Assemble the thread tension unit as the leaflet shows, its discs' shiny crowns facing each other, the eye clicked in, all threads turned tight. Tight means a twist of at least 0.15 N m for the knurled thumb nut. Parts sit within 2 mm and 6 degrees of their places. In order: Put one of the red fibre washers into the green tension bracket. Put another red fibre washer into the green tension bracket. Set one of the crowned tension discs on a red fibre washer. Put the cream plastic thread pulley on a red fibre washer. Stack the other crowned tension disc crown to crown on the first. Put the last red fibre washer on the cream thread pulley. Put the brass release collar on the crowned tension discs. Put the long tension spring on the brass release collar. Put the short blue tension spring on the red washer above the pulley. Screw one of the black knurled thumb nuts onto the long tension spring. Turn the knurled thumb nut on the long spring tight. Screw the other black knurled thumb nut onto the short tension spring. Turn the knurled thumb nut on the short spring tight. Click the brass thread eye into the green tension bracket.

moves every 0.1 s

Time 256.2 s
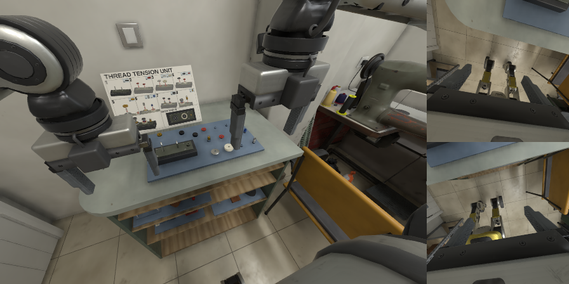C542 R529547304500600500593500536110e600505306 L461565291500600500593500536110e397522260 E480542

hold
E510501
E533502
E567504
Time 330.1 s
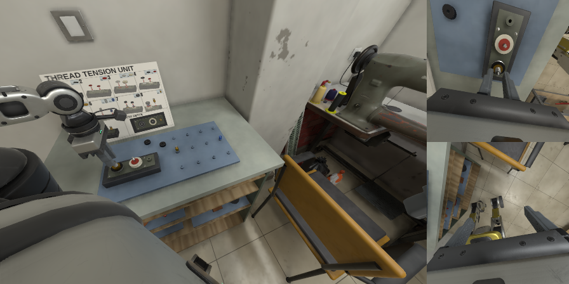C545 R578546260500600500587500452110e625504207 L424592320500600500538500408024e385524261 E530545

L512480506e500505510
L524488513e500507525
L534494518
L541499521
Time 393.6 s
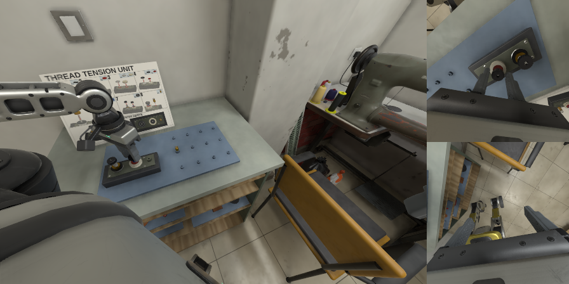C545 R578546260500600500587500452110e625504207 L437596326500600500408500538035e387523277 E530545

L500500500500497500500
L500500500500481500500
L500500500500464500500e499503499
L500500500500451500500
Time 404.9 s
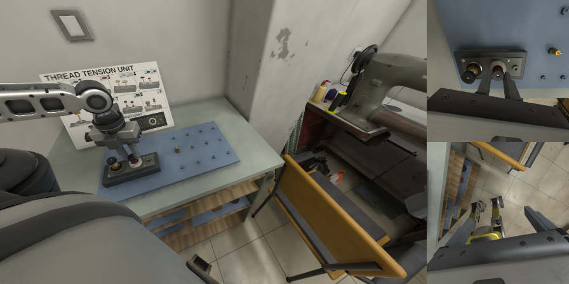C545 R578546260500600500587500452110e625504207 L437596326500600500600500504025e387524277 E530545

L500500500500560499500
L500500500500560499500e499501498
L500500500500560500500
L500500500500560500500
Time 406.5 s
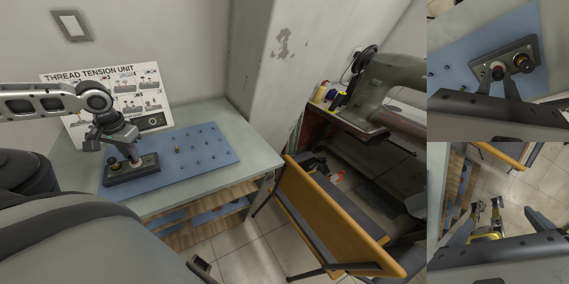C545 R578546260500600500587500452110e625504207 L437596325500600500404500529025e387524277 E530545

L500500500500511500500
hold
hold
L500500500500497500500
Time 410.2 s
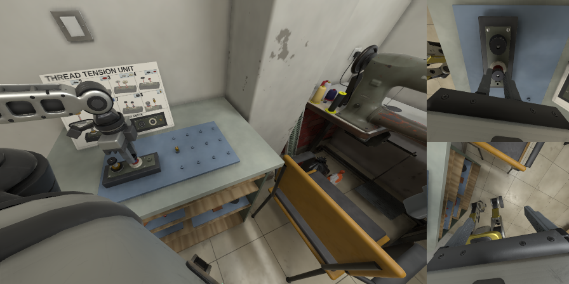C545 R578546260500600500587500452110e625504207 L437596326500600500492500600025e387525276 E530545

L500500500500551500500e500502500
L500500500500556500500
L500500500500559500500
L500500500500559500500
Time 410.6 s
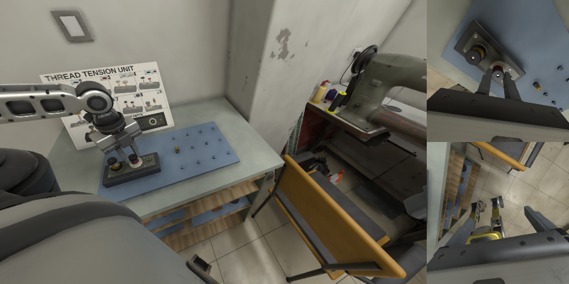C545 R578546260500600500587500452110e625504207 L437596325500600500568500573025e387524276 E530545

L500500500500559500500e500501500
L500500500500559500500
L500500500500559500500
L500500500500559500500
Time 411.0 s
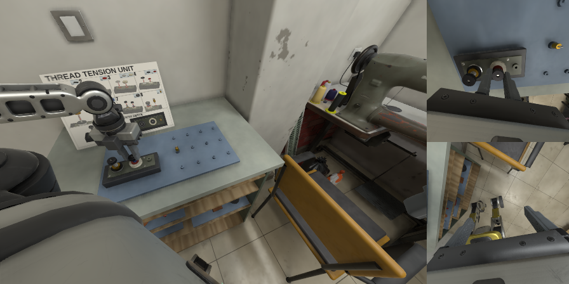C545 R578546260500600500587500452110e625504207 L437596325500600500600500494025e387524276 E530545

L500500500500559500500e500502500
L500500500500559500500
L500500500500560500500
L500500500500560500500
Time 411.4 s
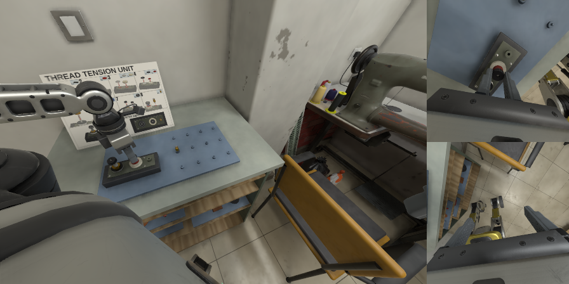C545 R578546260500600500587500452110e625504207 L437596325500600500559500419025e387524277 E530545

L500500500500559500500e500501500
L500500500500559500500
L500500500500559500500
L500500500500558500500
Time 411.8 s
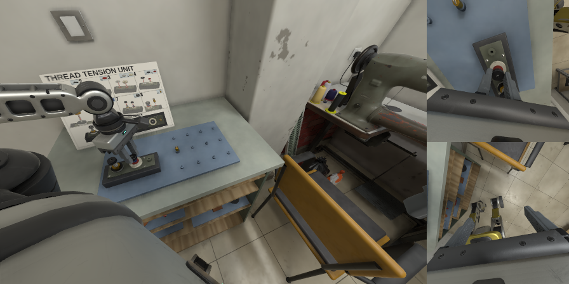C545 R578546260500600500587500452110e625504207 L437596326500600500476500403025e387524277 E530545

L500500500500552500500e500502500
L500500500500544500500
L500500500500537500500
L500500500500532500500
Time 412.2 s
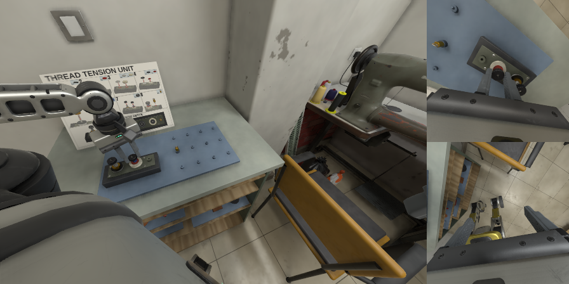C545 R578546260500600500587500452110e625504207 L437597326500600500424500435026e387524277 E530545

L500500500500527500500
L500500500500521500500
L500500500500515500500
L500500500500509500500
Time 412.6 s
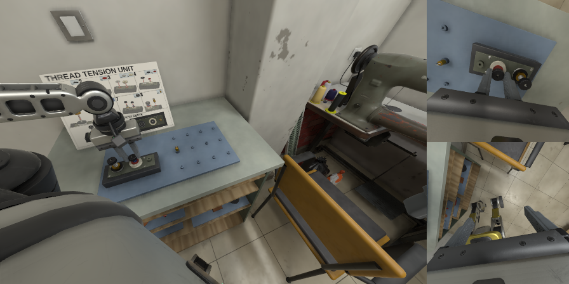C545 R578546260500600500587500452110e625504207 L437596326500600500409500458025e387523277 E530545

L500500500500505500500
L500500500500503500500
hold
hold
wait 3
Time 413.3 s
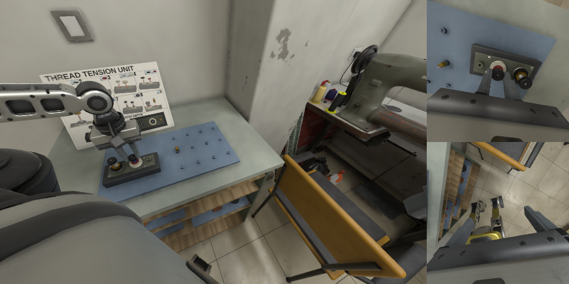C545 R578546260500600500587500452110e625504207 L437596326500600500408500460025e387523277 E530545

L500500500500511500500
L500500500500520500500
L500500499500523500500e499503498
L500500499500521500500
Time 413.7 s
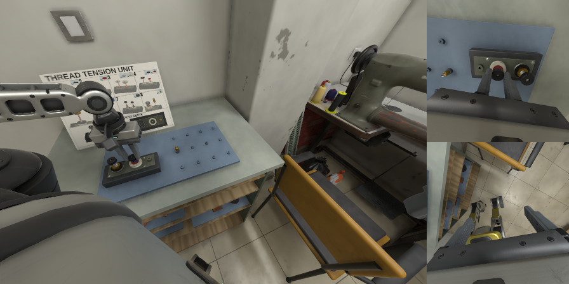C545 R578546260500600500587500451110e625504207 L437596326500600500402500481026e387523277 E530545

L500500500500518500500
L500500500500514500500
L500500500500509500500
L500500500500504500500
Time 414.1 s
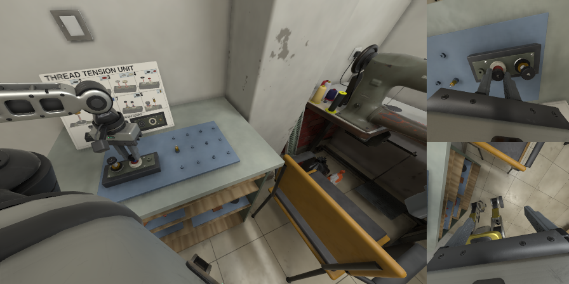C545 R578546260500600500587500452110e625504207 L437596325500600500400500502025e387523276 E530545

L500500500500502500500
hold
hold
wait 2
L500500500500500500510
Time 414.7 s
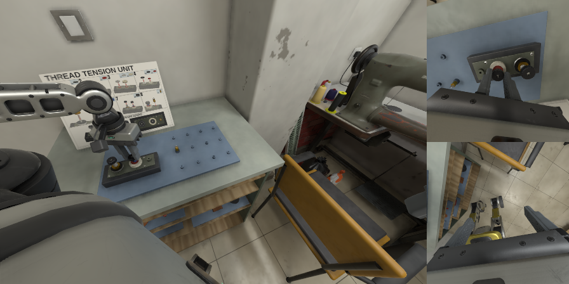C545 R578546260500600500587500452110e625504207 L437596325500600500400500503025e387523276 E530545

hold
hold
hold
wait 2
L500492500
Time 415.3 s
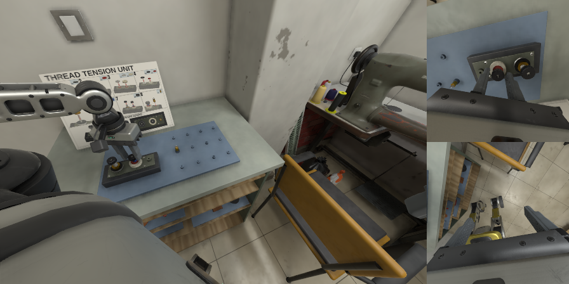C545 R578546260500600500587500452110e625504207 L437596325500600500400500503035e387523276 E530545

L501484501500499500489
L503485502500494500500
L508491505500486500500
L515496511500473500500
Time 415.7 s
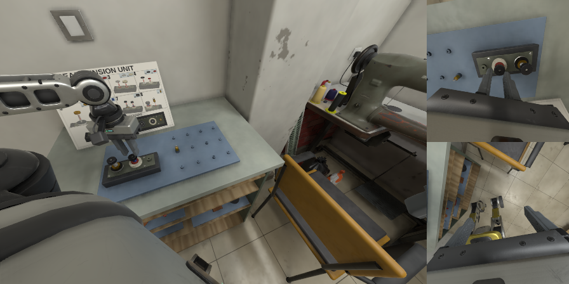C545 R578546260500600500587500452110e625504207 L439591327500600500400500493024e387524277 E530545

L521500515500461500500
L525503518500453500500
L527506519500449500500
L529508520500447500500
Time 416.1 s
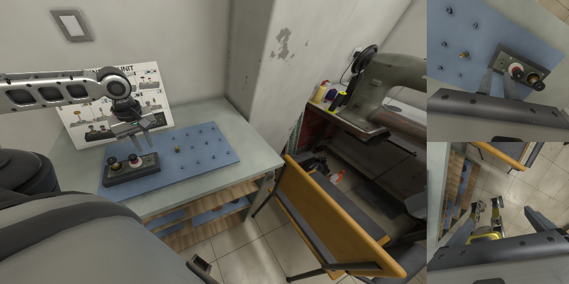C545 R578546260500600500587500452110e625504207 L449592334500600500425500433024e391529291 E530545

L529509520500446500500
L529509520500446500500
L528510519500447500500
L524510517500454500500e519511524
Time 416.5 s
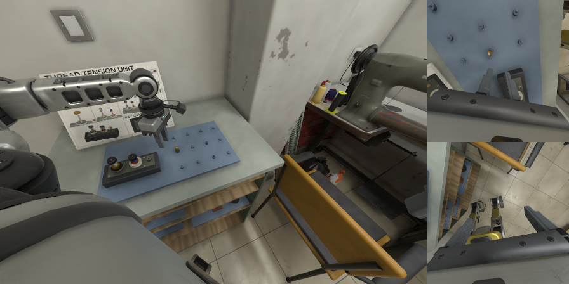C545 R578546260500600500587500452110e625504207 L461596343500600500495500400024e400536305 E530545

L519509514501462500500e516506518
L514508510501474500500
L509507505500484500500
hold
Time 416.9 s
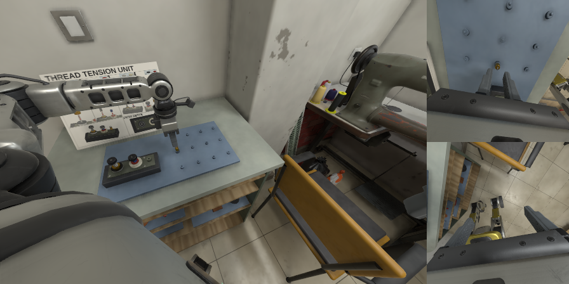C545 R578546260500600500587500452110e625504207 L467600347500600500537500407024e406539311 E530545

L500501501500498500500
hold
hold
hold
L500504500
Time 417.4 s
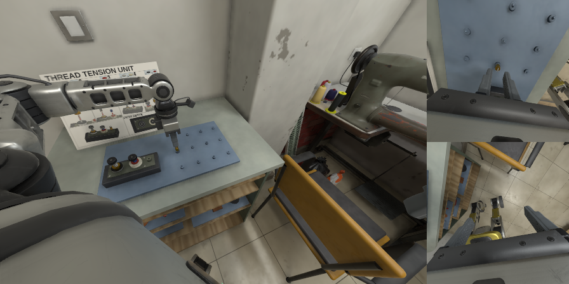C545 R578546260500600500587500452110e625504207 L468600348500600500538500408024e406539311 E530545

L499510501
L499520501
L500527500
L500520499
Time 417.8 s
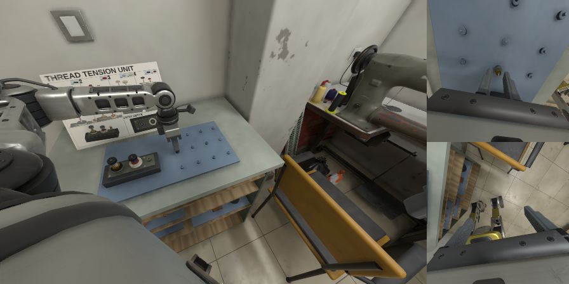C545 R578546260500600500587500452110e625504207 L467608348500600500538500408024e406541312 E530545

L500508500
hold
hold
L499500500500500500476
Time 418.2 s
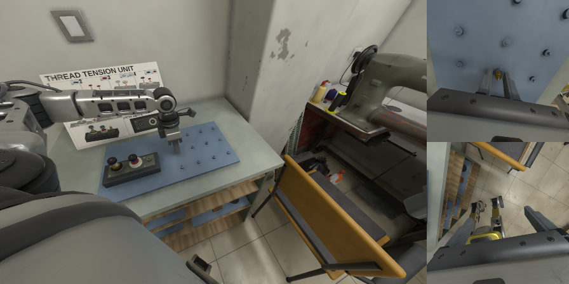C545 R578546260500600500587500452110e625504207 L467610348500600500538500408024e407542312 E530545

hold
hold
L500500500
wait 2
L500490500
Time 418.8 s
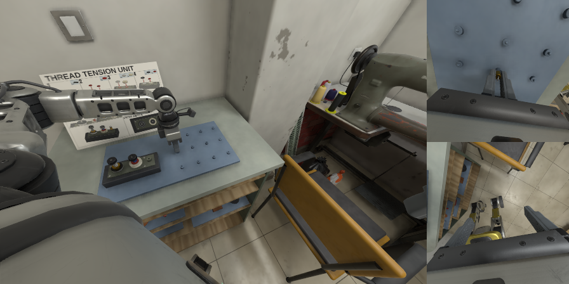C545 R578546260500600500587500452110e625504207 L467610348500600500538500408011e406542312 E530545

L499481499
L495478495
L488480489
L476482479
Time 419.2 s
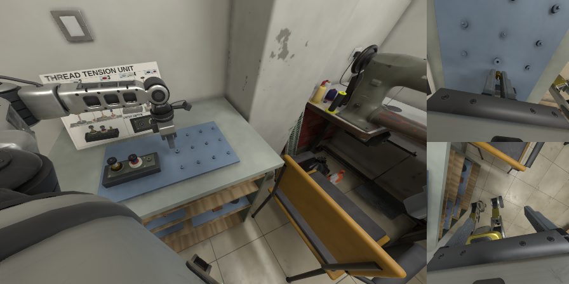C545 R578546260500600500587500452110e625504207 L463600344500600500538500408011e403538309 E530545

L466484471
L464488469
L469492472
L478497480
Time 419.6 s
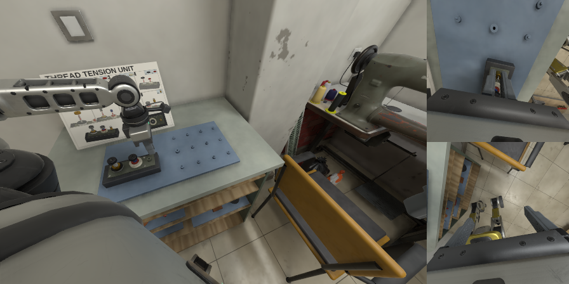C545 R578546260500600500587500452110e625504207 L450596332500600500538501408011e392530293 E530545

L486502488
L493503495
hold
L500500500
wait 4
L500504500
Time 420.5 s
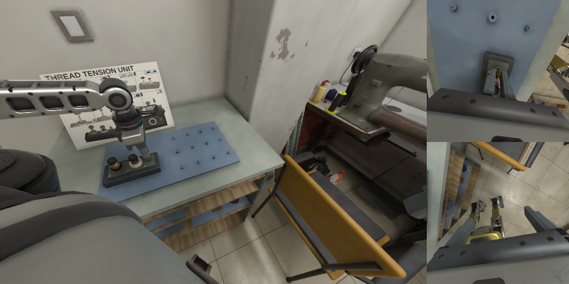C545 R578546260500600500587500452110e625504207 L447596330499600500538500408011e390527288 E530545

L500507500
L500508500
L500507500
L500505500
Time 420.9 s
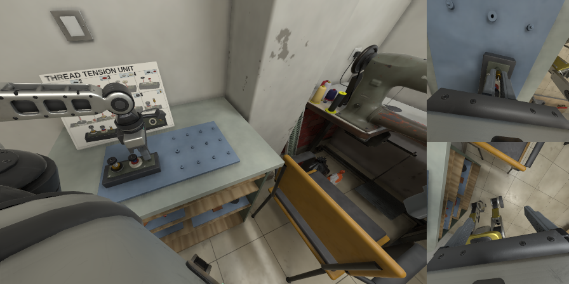C545 R578546260500600500587500452110e625504207 L447600330500600500538500408011e391527289 E530545

L500504500
hold
L500501500
L500501500
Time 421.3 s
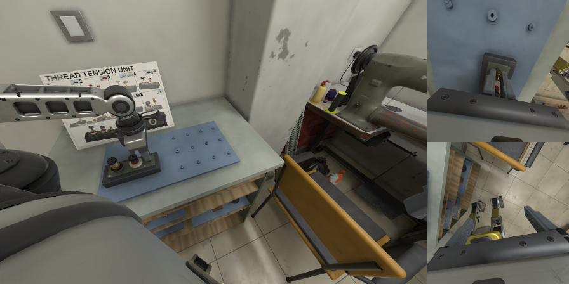C545 R578546260500600500587500452110e625504207 L447601330499600500538500408011e391527289 E530545

hold
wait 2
L500501500
L500503500
L500504500
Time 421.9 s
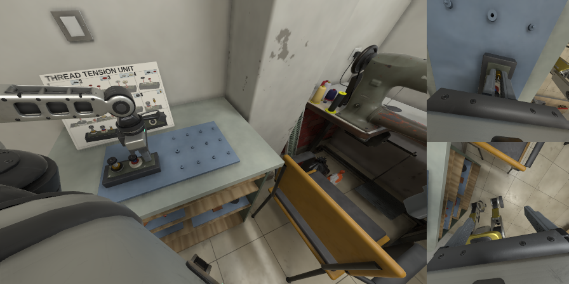C545 R578546260500600500587500452110e625504207 L447601330499600500538500408011e391528289 E530545

L500506500
L500508500
L500509500
hold
L500509500
hold
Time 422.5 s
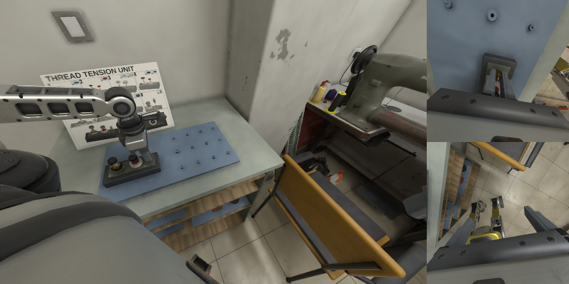C545 R578546260500600500587500452110e625504208 L447602330499600500538501408011e391528290 E530545

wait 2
L500506500
L500504500
L500502500
L500500500
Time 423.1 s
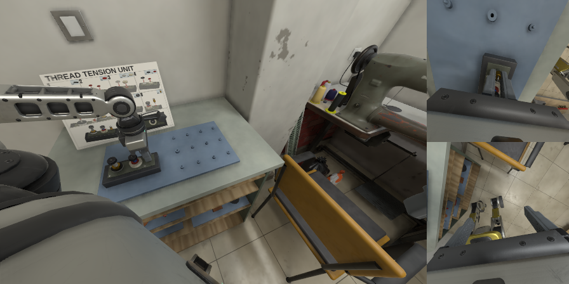C545 R578546260500600500587500452110e625504207 L447601330500600500538500408011e391527289 E530545

L500499500
L500498500
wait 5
L500500500
hold
hold
hold
L500500500500500500513
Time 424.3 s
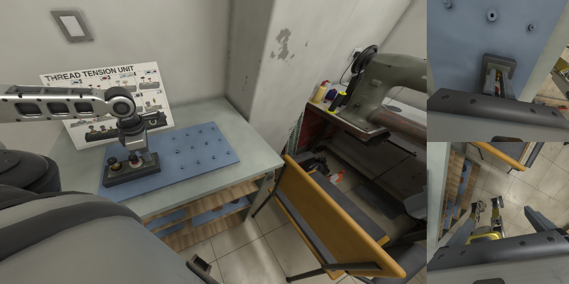C545 R578546260500600500587500452110e625504207 L447602330500600500538500408011e391527289 E530545

hold
hold
hold
L500494500
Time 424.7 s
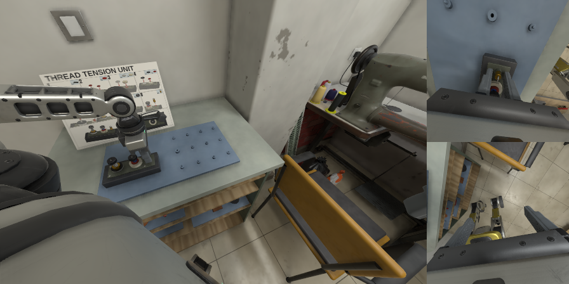C545 R578546260500600500587500452110e625504207 L447601330500600500538500408024e391527289 E530545

L500479500
L501467500500500500540
L505465501500500500540
L512467503500500500540
